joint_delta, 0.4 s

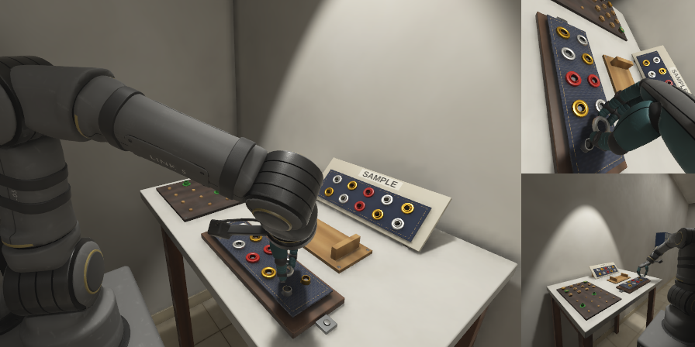R joints -62 -2 -112 110 38 73 -102, 349 -184 49, 1 1 -100, 77 64 1, 19, tips 13 24 104, 18 55 105, 3 55 105. Torso joints 380. Base. Camera 106 -458 359, 54 75 -38, 81 -58 0

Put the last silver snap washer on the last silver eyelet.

R498444500498448472506485t501509498i500495499m500497499 B500500500
